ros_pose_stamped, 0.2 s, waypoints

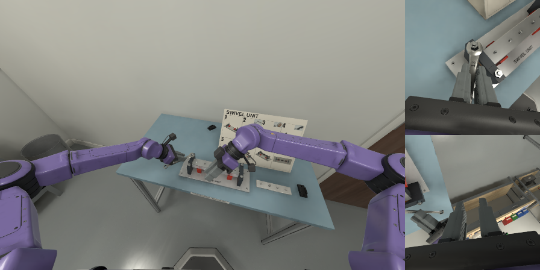R 388 -20 1084, -26 63 -73, -94 1 34, 24. L 547 110 967, 32 -59 -74, -88 -48 0, 13. Base. Camera 131 1 1553, 71 1 -71, 1 -100 0
right_pose: {position: {x: 0.3877, y: -0.0202, z: 1.0844}, orientation: {x: -0.612, y: 0.700, z: 0.349, w: 0.118}}
right_gripper: {position: 0.0239}
left_pose: {position: {x: 0.5475, y: 0.1102, z: 0.9666}, orientation: {x: 0.804, y: -0.476, z: 0.306, w: 0.184}}
left_gripper: {position: 0.0129}
base: {forward: 0.0000, left: 0.0000, turn_left: 0.000}

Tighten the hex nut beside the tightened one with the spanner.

right_pose: {position: {x: 0.3882, y: -0.0203, z: 1.0846}, orientation: {x: -0.612, y: 0.700, z: 0.349, w: 0.118}}
left_pose: {position: {x: 0.5661, y: 0.1176, z: 0.9672}, orientation: {x: 0.716, y: -0.599, z: 0.274, w: 0.230}}
left_gripper: {position: 0.0000}
